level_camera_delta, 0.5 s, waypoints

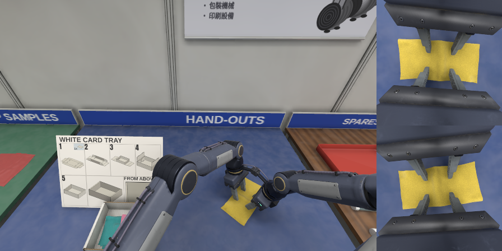R 265 693 387, -24 94 23, 70 0 71, 50. L 222 694 429, 25 94 -24, -70 0 -71, 50. Base. Camera 1511, 0 61 80, 100 0 0

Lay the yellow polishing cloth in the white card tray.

R500505501500500500493 L501504499500500500492 B500500500
